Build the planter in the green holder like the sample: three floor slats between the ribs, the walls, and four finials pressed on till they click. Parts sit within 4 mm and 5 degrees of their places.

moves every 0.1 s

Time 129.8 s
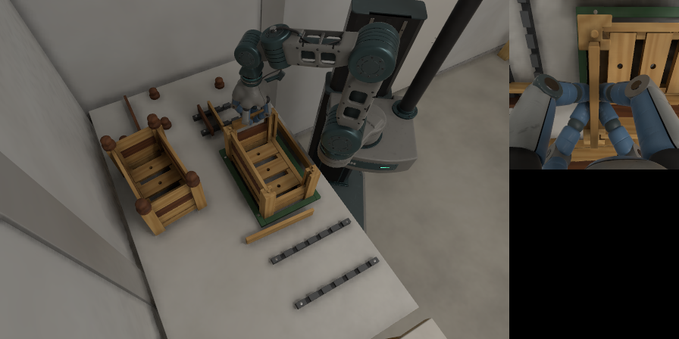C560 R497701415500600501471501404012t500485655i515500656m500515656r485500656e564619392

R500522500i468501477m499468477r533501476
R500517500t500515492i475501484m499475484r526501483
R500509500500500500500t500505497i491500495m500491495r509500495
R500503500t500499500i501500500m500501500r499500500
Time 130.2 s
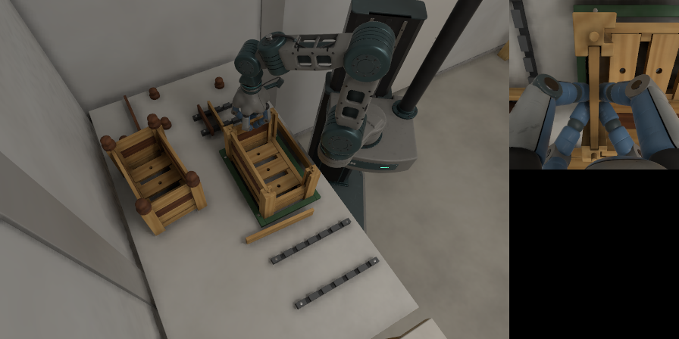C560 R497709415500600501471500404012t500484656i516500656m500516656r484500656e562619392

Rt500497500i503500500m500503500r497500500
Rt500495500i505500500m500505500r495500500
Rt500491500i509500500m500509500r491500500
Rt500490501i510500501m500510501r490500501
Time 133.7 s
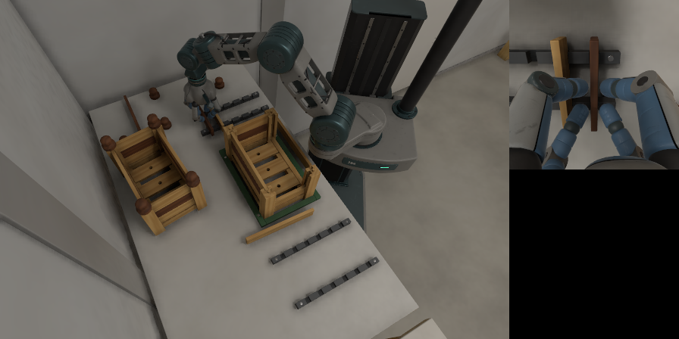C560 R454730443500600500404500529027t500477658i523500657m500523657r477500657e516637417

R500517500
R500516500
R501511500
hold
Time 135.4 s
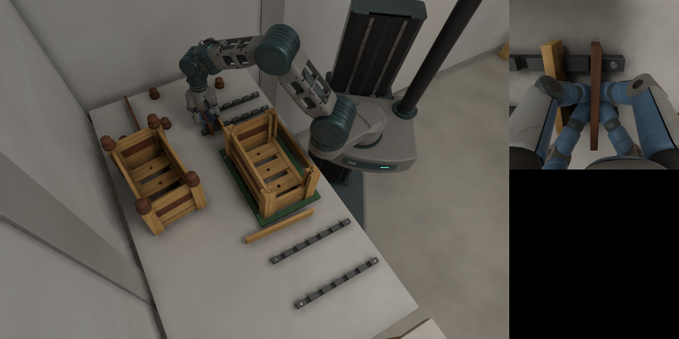C560 R455736443500600500404500529010t500486656i517500656m500515656r486500655e514639417

Rm500466476
hold
R500498500
R500490500
R500480500
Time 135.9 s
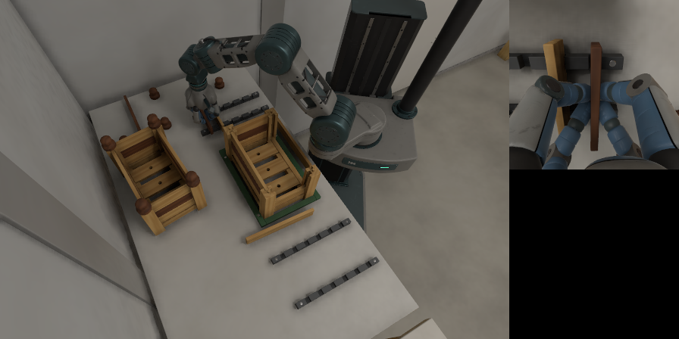C560 R455733443500600500404500529009t500486656i517500656m500514656r486500655e514638417

R501469499m501468477r528500480
R503460497500498500500
R508451491500495500500
R513446485500492500500
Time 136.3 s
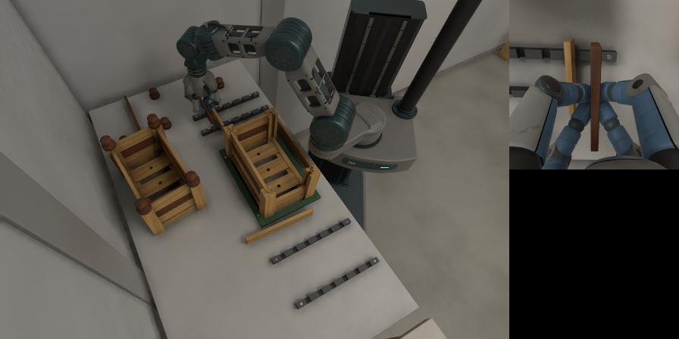C560 R457715440500600500403500525009t500486656i517500656m500513656r487500654e520632414

R519447477500488499500m501469478r527500482
R524451471500484499500m502470478
R529458465500481499500i466500476m502470478r526500482
R533464461500479499500m502469478
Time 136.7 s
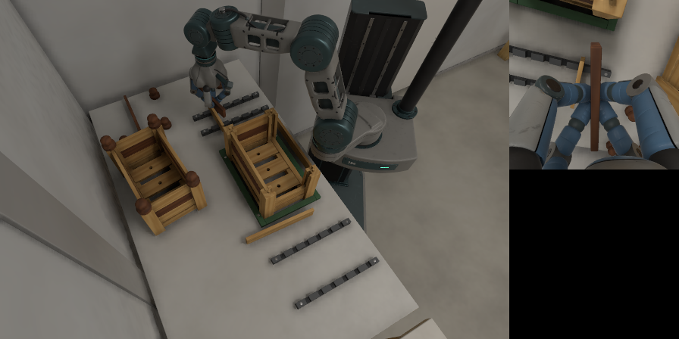C560 R468695428499600501400499501009t500486656i517500656m500514656r487500654e534624405

R536471458500477499500m502469478
R538476456500476499500m502469478
R540482455500475499500t501522487m502468477
R540486454499475499500i466499475m502468476r527499481
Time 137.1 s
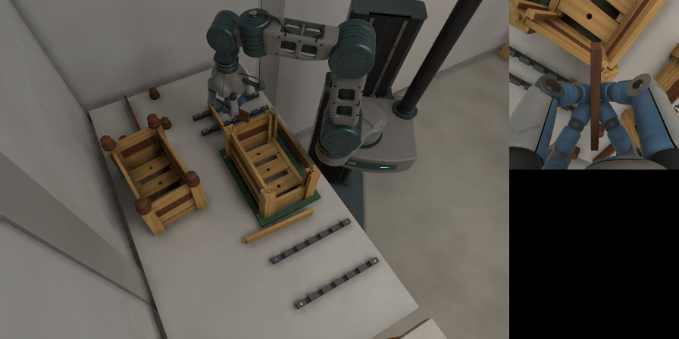C560 R484686409499600501406499466009t500486656i517500656m500514656r486500655e553620395

R540490453499474499500t501522487i466499475m502468476r528499481
R541493452500473499500t501522487i466499475m503467476r528499481e542500480
R541497451500473499500t501522487i466499475m503467476r528499481
R542499451500474499500t501522486i466499475m503467475r528499480
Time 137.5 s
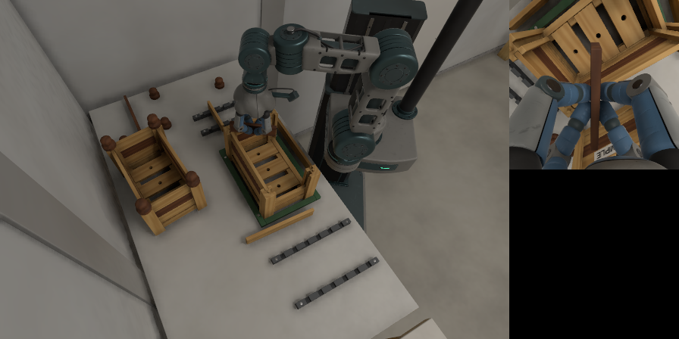C560 R499683391499600500423499437010t500486656i517500656m500515656r486500655e572620387

R540502453500474499500t501522486i466499475m503467475r528499480
R540506453500474499500t501522486i466499475m503467475
R540510453500475499500t501522486i466499475m503466475
R538513456500476499500i466499475m503466475
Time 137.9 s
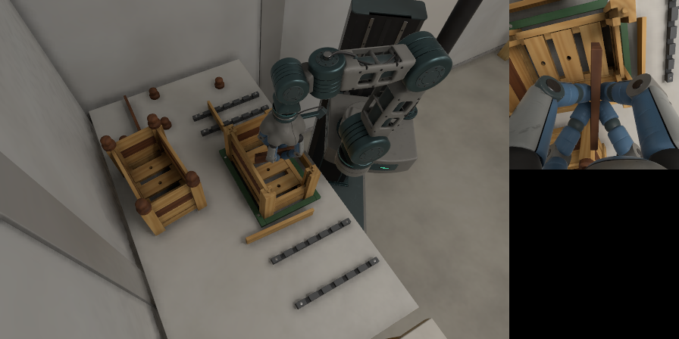C560 R519686369499600501456500410010t500486656i517500656m500515657r485500655e588621386

R530517465500480499500t501522487m503466475
R521520475499486500500t501522487m503466475r528499481
R511520487499493500500t501522487m503466475
R504517496t501522487m503466475
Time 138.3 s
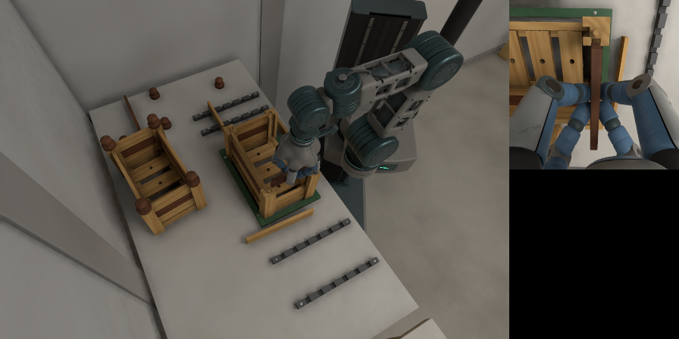C560 R527694360499600501472500404011t500486656i517500656m500516657r485500655e594621388

R500510500t501522487m503466475
Rt501522487m503466475
R500500500t501522487m503466475
Rt501522487m503466475
Rt501522487m503466475
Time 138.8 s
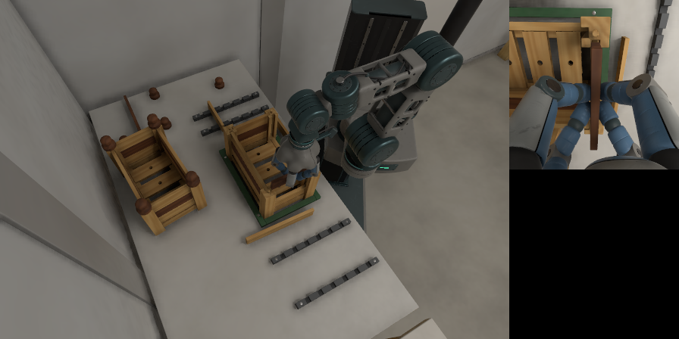C560 R527696360499600500472500404011t500486656i517500656m500516657r485500655e593621387

R500502500t501522487m503466475
R500506500500499500500t501521487m503465475
R500509500t501521487m503465475
R500509500t501521487m503465474
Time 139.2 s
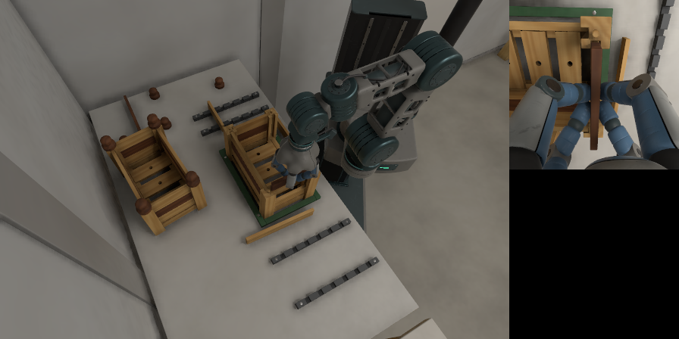C560 R527698360499600500473500404011t500486656i517500656m500516657r485500655e593621387

R500507500t501521487m503465474
Rt501521487m503465474
Rt501521487m503465474
Rt501521487m503465474
Rt501521487m504465474
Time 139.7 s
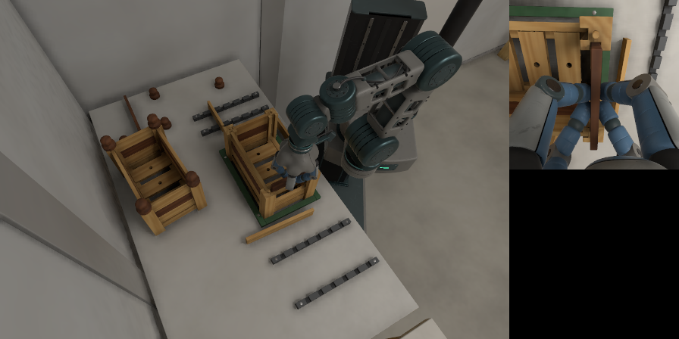C560 R527700360499600500473500404011t500486656i517500656m500516657r485500655e593621387

R500501500t501521487m504465474
R500508500t501521487m504465474
R499516500t501521487m504465474r528500482
R500523500t501521487m504465474
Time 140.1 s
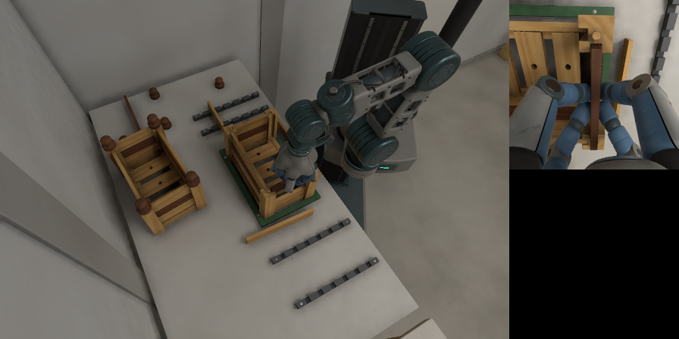C560 R527705360499600500473500404011t500486656i517500656m500516657r485500655e592620387

R500528500t501521487i465500474m504465474
R501529500t501521487m504465474
R500526500t501521487m504465474
R500520500t501521487m504465474
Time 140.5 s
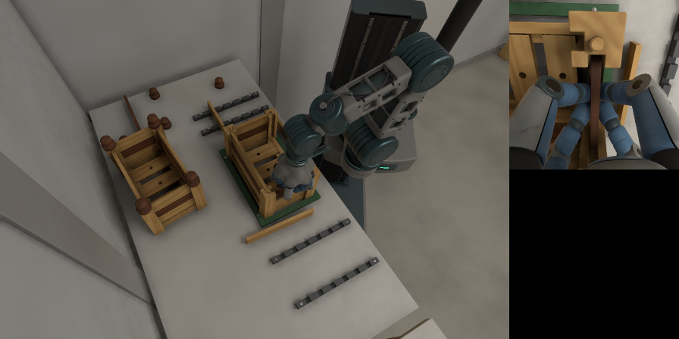C560 R527717360500600500473500404011t500486656i516500656m500516657r485500655e588620385

R501514500t501516491i473500482m503472482r521500487
Rt500506497i490500495m501490495r508500496
Rt500499500i501500500m500501500r499500500
R500502500t500497500i503500500m500503500r497500500
